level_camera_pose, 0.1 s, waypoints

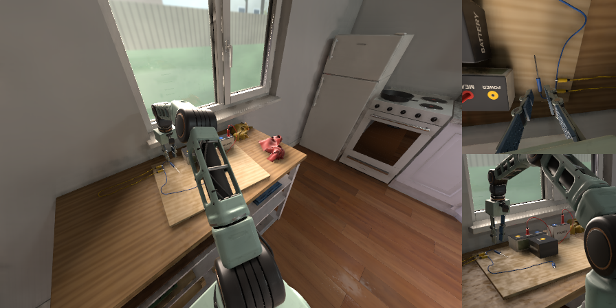R -339 542 678, -13 99 11, -65 0 -76, 30. Base. Camera 639, 0 62 79, 100 0 0
R415635419487599511435500424030 B500500500

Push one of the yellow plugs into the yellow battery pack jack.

R415638419487599511435500424026
